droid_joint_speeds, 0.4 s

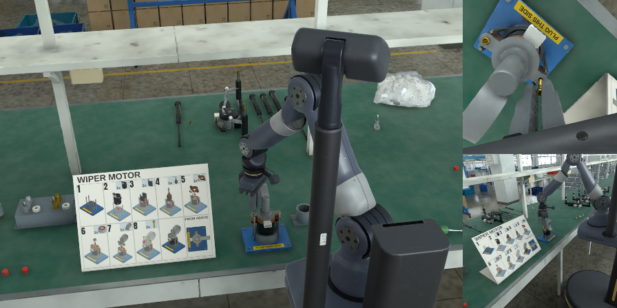R joints -30 39 95 0 46 -25, 430 216 151, 0 0 -100, -82 58 0, 8. Torso joints 571. Base. Camera -940 446 1200, 84 -10 -53, -13 -99 -2

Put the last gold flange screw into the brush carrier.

[0.00, 0.05, 0.02, 0.00, -0.07, 0.00, 1.00, 0.000, 0.000, 0.000, 0.000]
